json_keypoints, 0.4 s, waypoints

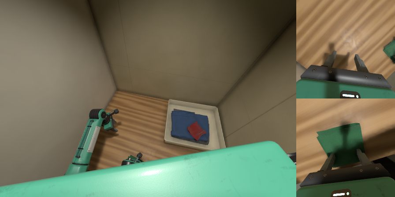R 215 79 15, 3 -1 -100, -57 -82 -1, 72. L 507 176 106, 4 -27 -96, -99 -17 0, 60. Base. Head -9 52. Camera 128 -10 880, 61 -9 -79, -15 -99 0
{"right": {"points": [211.3, 80.4, 134.9, 241.3, 116.6, 15.2, 188.3, 40.9, 14.7]}, "left": {"points": [501.8, 208.3, 221.1, 467.4, 169.1, 105.8, 546.6, 182.8, 105.5]}, "base": [0.0, 0.0, 0.000], "head": [-0.151, 0.902]}

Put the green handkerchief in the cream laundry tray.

{"right": {"points": [204.0, 86.2, 133.3, 233.3, 122.3, 13.4, 180.5, 46.5, 13.3]}, "left": {"points": [501.8, 208.1, 221.1, 467.4, 168.9, 105.8, 546.7, 182.6, 105.5]}, "head": [-0.149, 0.905]}
